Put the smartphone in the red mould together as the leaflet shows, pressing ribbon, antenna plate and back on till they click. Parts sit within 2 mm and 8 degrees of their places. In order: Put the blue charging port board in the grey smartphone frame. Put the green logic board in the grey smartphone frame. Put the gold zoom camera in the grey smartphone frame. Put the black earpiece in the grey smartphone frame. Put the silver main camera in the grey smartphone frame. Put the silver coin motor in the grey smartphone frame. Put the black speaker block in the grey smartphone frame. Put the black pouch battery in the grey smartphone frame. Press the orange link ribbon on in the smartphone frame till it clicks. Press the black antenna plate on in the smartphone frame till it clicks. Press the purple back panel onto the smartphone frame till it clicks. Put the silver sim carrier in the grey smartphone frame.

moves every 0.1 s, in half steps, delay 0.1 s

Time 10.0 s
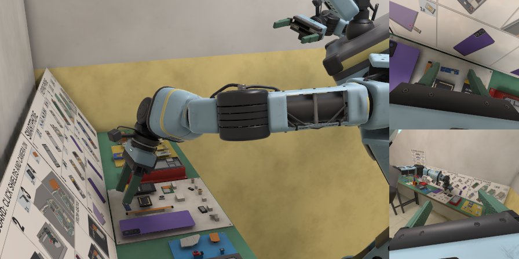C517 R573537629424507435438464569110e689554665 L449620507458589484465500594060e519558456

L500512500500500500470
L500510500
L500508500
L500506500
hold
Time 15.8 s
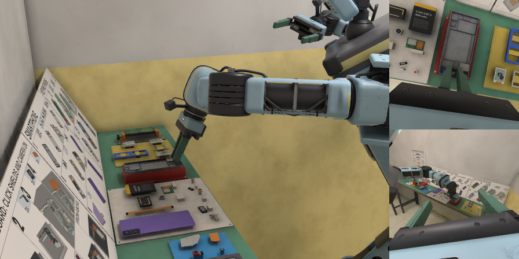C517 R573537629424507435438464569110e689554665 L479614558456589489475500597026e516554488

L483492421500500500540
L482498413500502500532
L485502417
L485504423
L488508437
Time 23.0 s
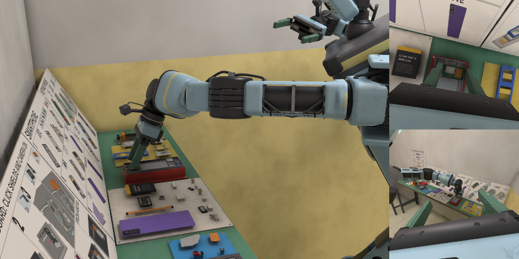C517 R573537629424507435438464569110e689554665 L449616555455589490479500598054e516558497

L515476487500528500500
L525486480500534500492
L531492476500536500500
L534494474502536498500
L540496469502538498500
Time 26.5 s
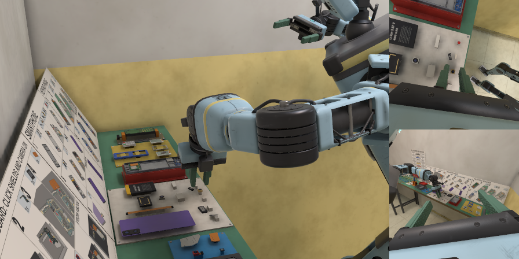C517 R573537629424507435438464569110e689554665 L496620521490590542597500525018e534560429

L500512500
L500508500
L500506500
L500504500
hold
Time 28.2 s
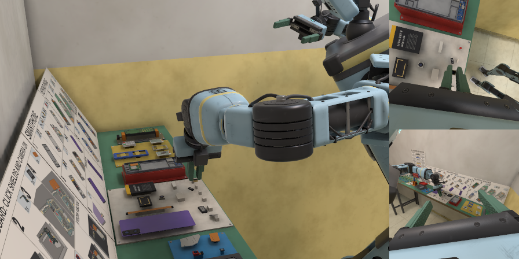C517 R573536629424507435438463569110e689554665 L492614524490590542597500524011e533558431

L415488555
L411498558
L413502558e463500584
L415502557
L415502555
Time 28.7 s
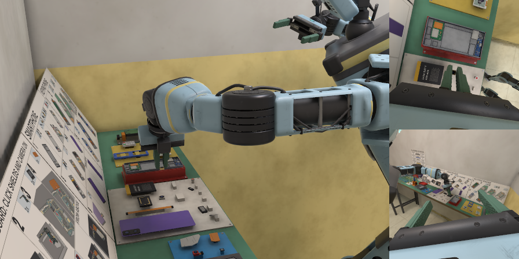C517 R573536629424507435438463569110e689554665 L469612538490590542597499524011e521557451

L429506547
L444508536
L463514522
L479518513
L490512505
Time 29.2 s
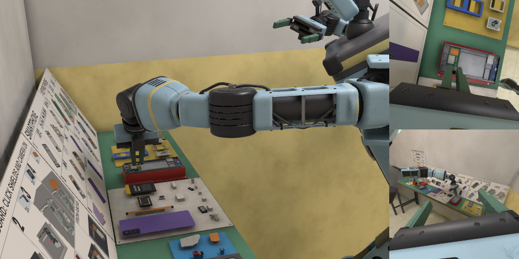C517 R573537629424507435438464569110e689554665 L453614548490590542597500524011e516560473

hold
hold
L500500500
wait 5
L498506500
L498512498
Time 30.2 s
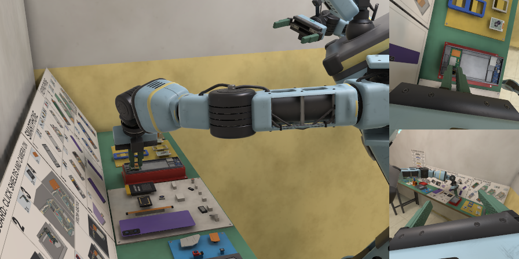C517 R573537629424507435438464569110e689554665 L453615549489590542597500524011e516561474

L498512498
L498510498
L500506500
L500504500
L500504500
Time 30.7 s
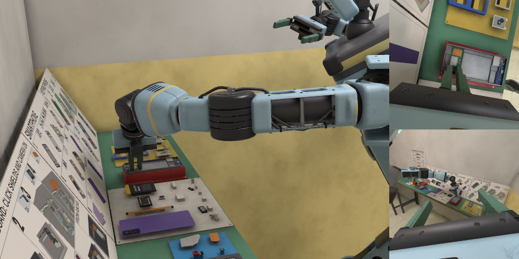C517 R573537629424507435438463569110e689554665 L452617548489590542597500524011e516562475

hold
hold
hold
L500502500500500498507
hold
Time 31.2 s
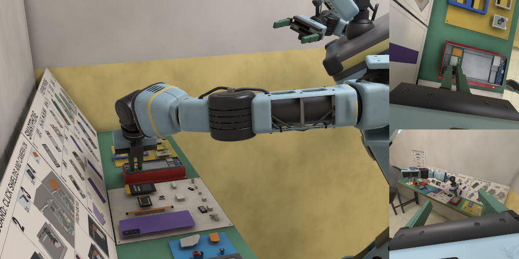C517 R573537629424507435438464569110e689554665 L452617548490590542597500524011e516563475

hold
hold
L498498500
L498494500
L500490500
hold
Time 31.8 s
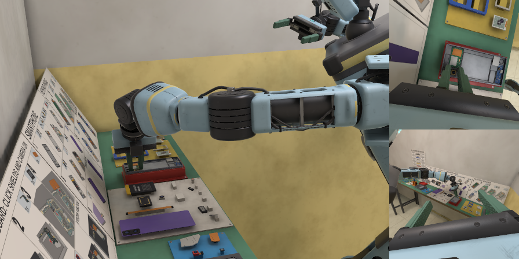C517 R573537629424507435438464569110e689554665 L452616548490590542597499524018e516562475

L500498500
L500500502500500500482
L500500502
hold
hold
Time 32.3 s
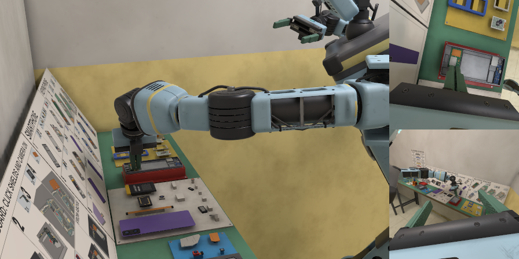C517 R573537629424507435438464569110e689554665 L452616549490590542597499524000e516562475

hold
L500506500
L500510500
hold
L500504498
L498504496
L496504494
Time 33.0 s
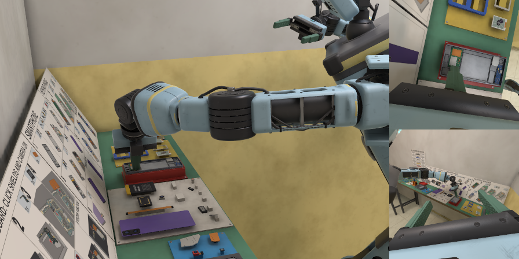C517 R573537629424507435438464569110e689554665 L452617549490590542597500524000e516563475

hold
hold
L502504500
L504504504
L504504508
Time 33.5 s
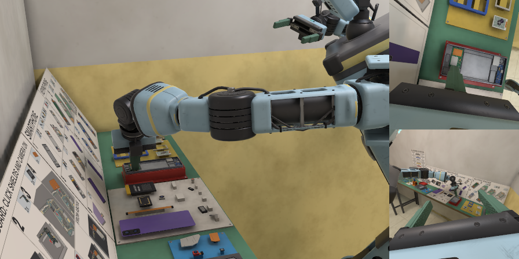C517 R573537629424507435438464569110e689554665 L452617548490590542597499524000e516563475

L504504508500500500500
hold
hold
hold
L504494502500490500500
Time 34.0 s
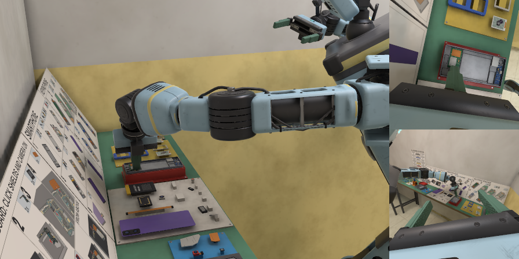C517 R573537629424507435438463569110e689554665 L452617549490590542597500525000e516562475

L506482500500478500500
L510478493500468500500
L513484489500464500500
L515492487500464500500
L517494487500464500540e504470476
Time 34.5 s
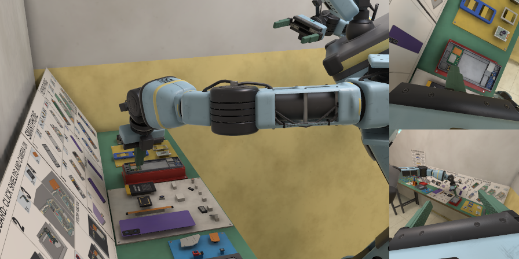C517 R573537629424507435438463569110e689554665 L455613548480590538588500548000e516558469

L521496487500462500540e506468476
L523496485500462502540e506476476
L525498484500462500531
L523498485500462500500
L525500484498462500500
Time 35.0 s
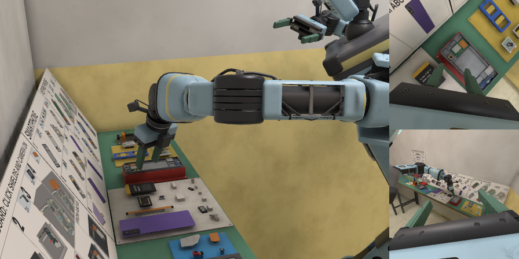C517 R573537629424507435438463569110e689554665 L462612543466590528563500578050e518551462

L527500482498462500500
L527498482500462500500
L527500480500462500500
L529500480500462500500
L529500482500462500500
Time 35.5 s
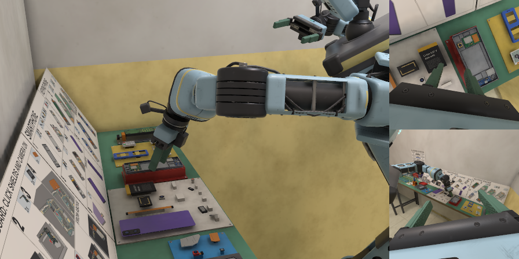C517 R573537629424507435438464569110e689554665 L469612539459590515535500594050e519548460

L529500482498462500500
L529500482498464500500
L529500482500464500500e501484510
L529500482500462500500e501486508
L529500482498462500500
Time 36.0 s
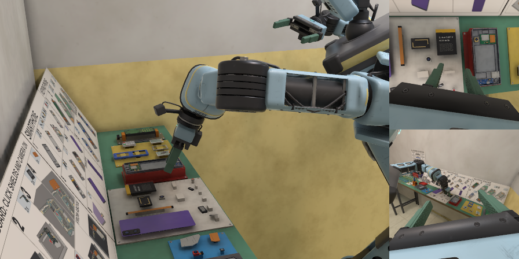C517 R573536629424507435438463569110e689554665 L477612534456590500500500600050e519545461

L527502482498462500500
L525502484500464500500
L527504484500464500500
L525504484498462500500
L523504487498462500500
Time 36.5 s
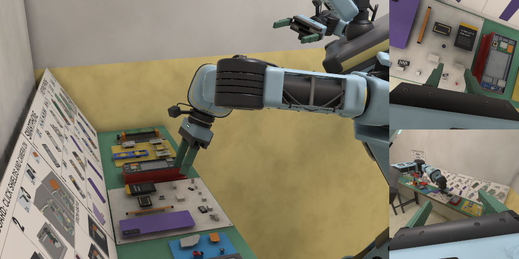C517 R573537629424507435438464569110e689554665 L485613529458590485465500594050e519545464

L521508489500462500500
L519512489500464500500e497500516
L511518491498470500500
L508522496498478500500
L504518498500488500500
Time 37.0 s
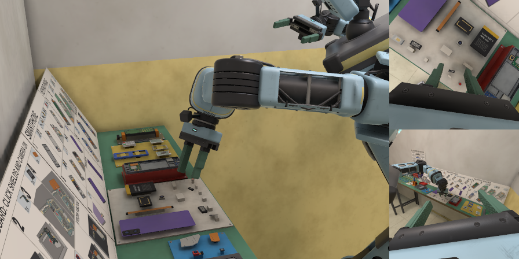C517 R573537629424507435438463569110e689554665 L489616527465589472437500578050e518546468

hold
hold
hold
hold
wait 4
L500512500500506500475
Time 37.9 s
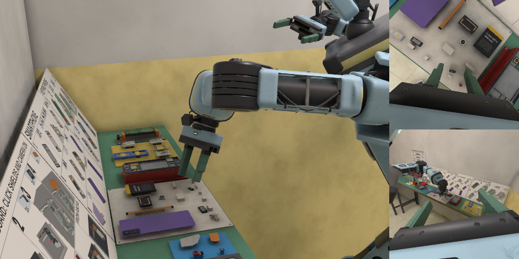C517 R573537629424507435438464569110e689554665 L489618526466589471435500576050e517547469

L500526500500512500500
L500526500500512498500
L500518500
L500514500
L500510500
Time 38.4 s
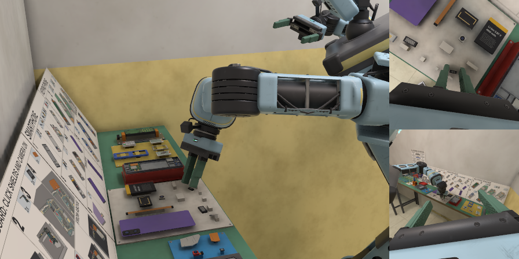C517 R573537629424507435438464569110e689554665 L489623526465590473440500580025e517550469

L500506500
L500504500
L500504500
hold
hold
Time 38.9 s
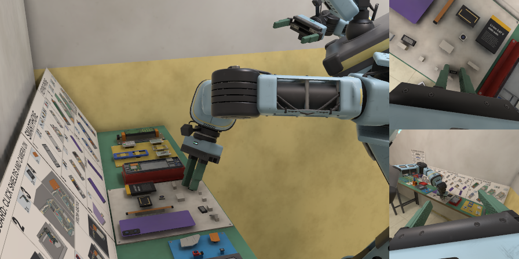C517 R573537629424507435438464569110e689554665 L489624526465590473440500580025e517551469

hold
L500500500500500500491
hold
hold
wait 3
L500482500
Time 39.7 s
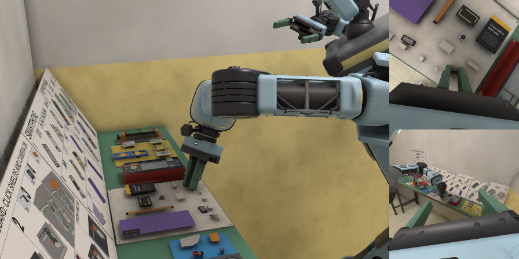C517 R573537629424507435438464569110e689554665 L489625527465590473440500580018e517551469

L496462504500502500500
L479446515500510500500
L458444527500514500500
L437458542500518500500e500478532
L421482553500520500500
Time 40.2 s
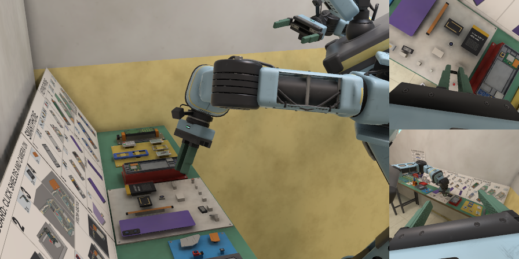C517 R573537629424507435438463569110e689554665 L481612532462590477448500585018e517545472

L412494560500522500500
L412500560500522500500
L413504558502520500500
L417504555502520500500
L431506546502518502500
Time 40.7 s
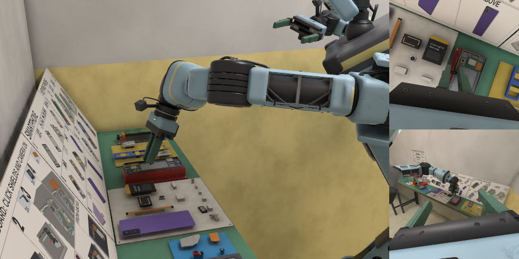C517 R573537629424507435438463569110e689554665 L459611546460590484464501593018e516549486

L446508537500516502500
L463514524500514502500
L479518515500510502500
L490512507
hold
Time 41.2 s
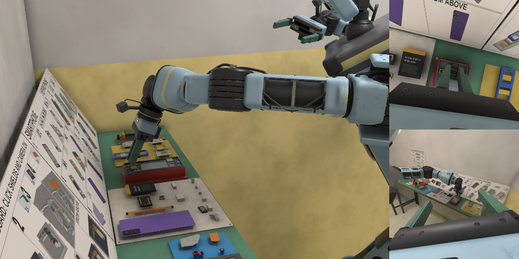C517 R573537629424507435438464569110e689554665 L448614553457590488475501597018e517555498

L500502500502500500500
hold
hold
hold
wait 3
L486504497
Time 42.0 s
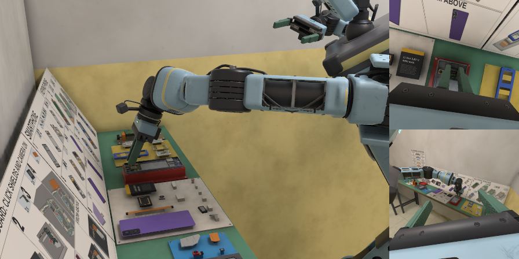C517 R573537629424507435438464569110e689554665 L448615553457590489475500597018e517555498

L474510494
L480510495
L492508499
hold
L498504500
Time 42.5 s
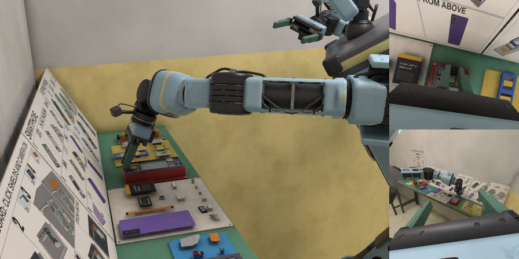C517 R573537629424507435438464569110e689554665 L444617552457590489475500597018e517558500

hold
L500502500
hold
L500500500
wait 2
L500500500500502500505
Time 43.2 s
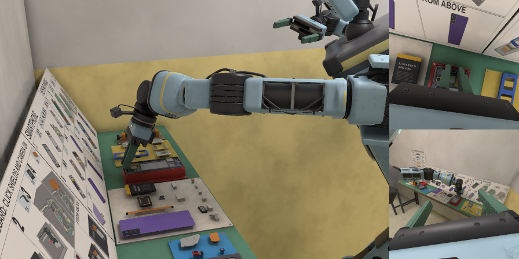C517 R573537629424507435438464569110e689554665 L444617552457590489475500597018e517558501

hold
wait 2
L500498500
L500494500
L500494500
hold
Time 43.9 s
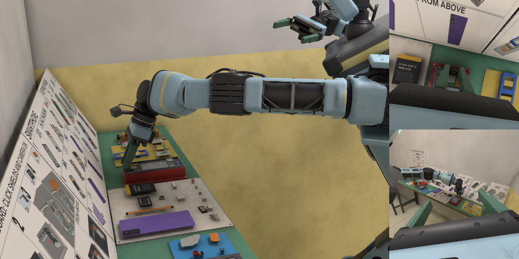C517 R573537629424507435438464569110e689554665 L444616552457590490476500597023e517557500

hold
L500500500500500500477
hold
hold
hold
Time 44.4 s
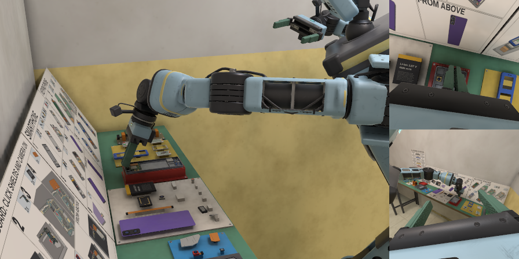C517 R573537629424507435438464569110e689554665 L444616552457590490476500597000e517557500

L500502500
L500506500
L500508500
hold
hold
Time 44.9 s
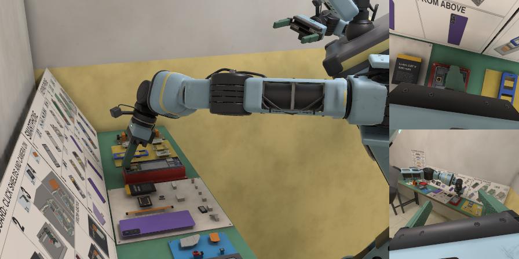C517 R573537629424507435438463569110e689554665 L444617552457590490476500597000e517558500

L496502504
hold
hold
L500502500
L502502498
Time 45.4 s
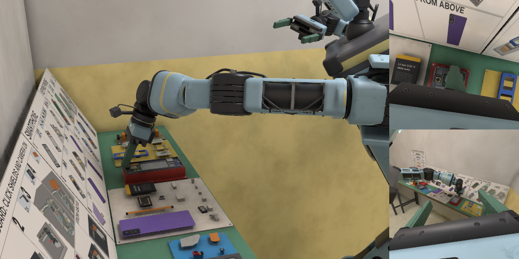C517 R573537629424507435438463569110e689554665 L443617553457590489476500597000e517558501

L506502496
L506502494
L504502496
hold
hold
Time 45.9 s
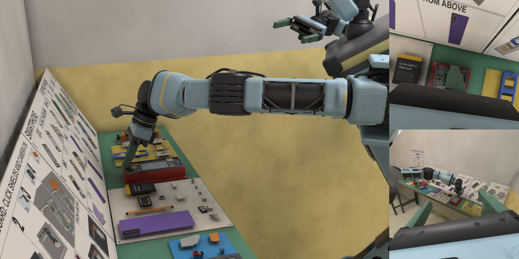C517 R573537629424507435438464569110e689554665 L444617552457590490476500597000e517557499

L504488494
L509476485498500500540
L522474467500502500540
L537484446500504500540e493464414
L544490431500506500531
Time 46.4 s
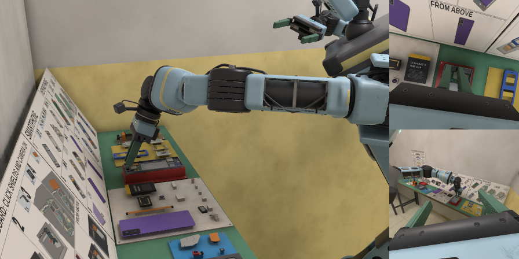C517 R573537629424507435438464569110e689554665 L449613545457590490478500597030e516552488

L549494425500506500500
L553498420500504500500
L553500420500504500500
L551500425500504500500
L548504431498504500500
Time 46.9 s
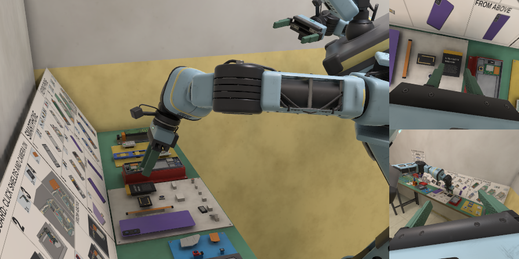C517 R573537629424507435438464569110e689554665 L462612527456589492482500598047e518548465

L538510443498504500500
L528516460
L515522477500502498500
L505524490
L502516498
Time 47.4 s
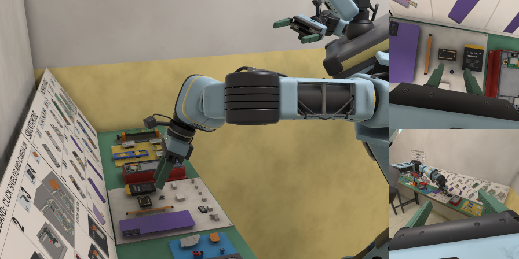C517 R573537629424507435438463569110e689554665 L470617515456589493485500599047e523549450

hold
L500500500
hold
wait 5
L500512500500500502475e500498500
L502526502
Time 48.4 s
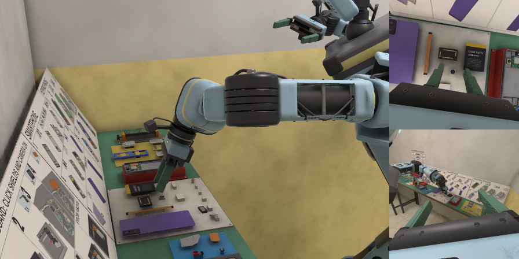C517 R573537629424507435438464569110e689554665 L471619515455589493485500599042e522550450

L502524502
L500520500
L500514500
L500510500
L500506500
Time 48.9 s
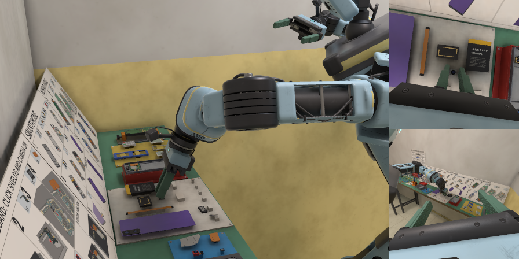C517 R573537629424507435438464569110e689554665 L471623515455589493485500599022e522552451

L500506500
hold
hold
hold
L500500500500500500490
hold
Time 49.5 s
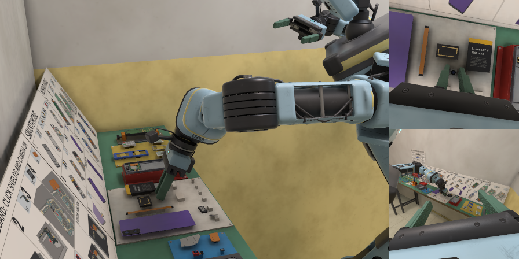C517 R573537629424507435438464569110e689554665 L471624515455589493485500599022e522552451

hold
hold
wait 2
L500480500
L498460504
L487442519500498500500
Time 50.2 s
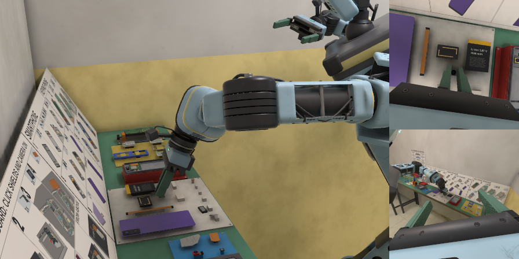C517 R573537629424507435438464569110e689554665 L471621515455589493485500599014e522552451

L474438538500496500500e491472541
L458456561500494500500e480478571
L447482580500494500500e476494594
L443496588500494500500
L445500586500494500500
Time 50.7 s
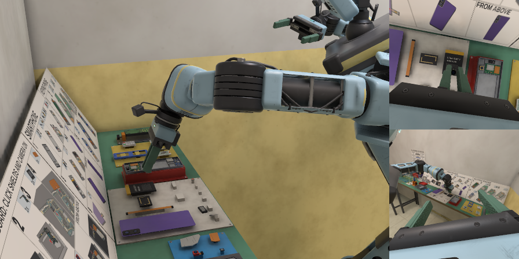C517 R573537629424507435438464569110e689554665 L459611533456589490480500598014e517547471

L454502569500494502500
L463508554500496502500
L476514536500496502500
L487518521
L493512508
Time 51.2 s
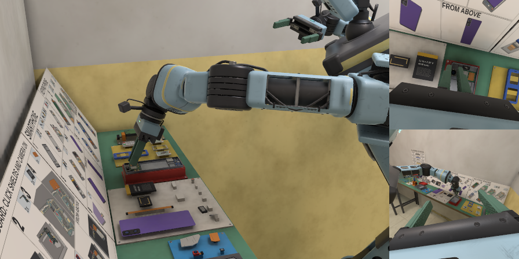C517 R573537629424507435438464569110e689554665 L450613545456589488476501597014e516551487

hold
hold
hold
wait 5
L490506497502500500500
L482512495
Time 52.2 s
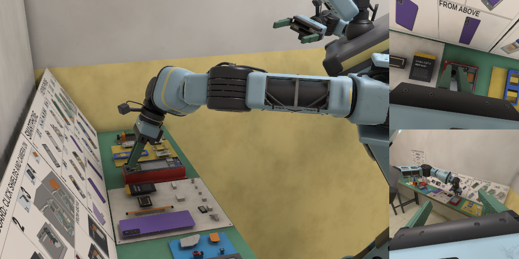C517 R573537629424507435438463569110e689554665 L449614546455589489476500597014e516553489

L486512497
L494508500
hold
L500504500
hold
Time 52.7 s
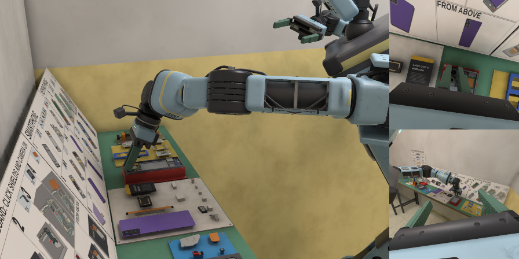C517 R573537629424507435438464569110e689554665 L447616545455589489476499597014e516554490

hold
hold
L500500500500500500507
hold
hold
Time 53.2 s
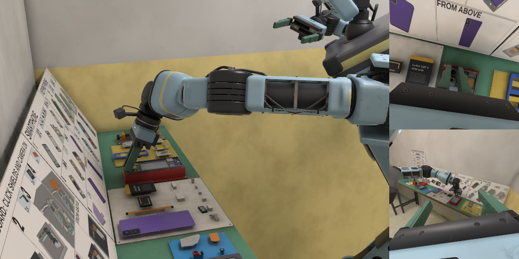C517 R573537629424507435438464569110e689554665 L446616545455589489476499597021e516555490

hold
hold
L498498502
L498496502500500500479
L500498502
hold
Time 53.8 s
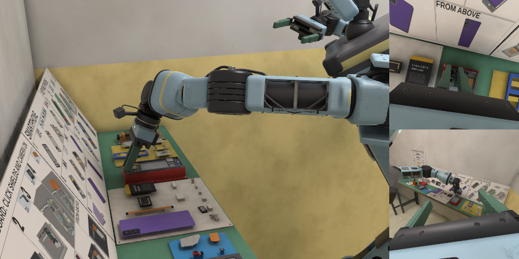C517 R573537629424507435438464569110e689554665 L446616546455589489476500597002e516554490

hold
L500502500
L500506500
L500508500
hold
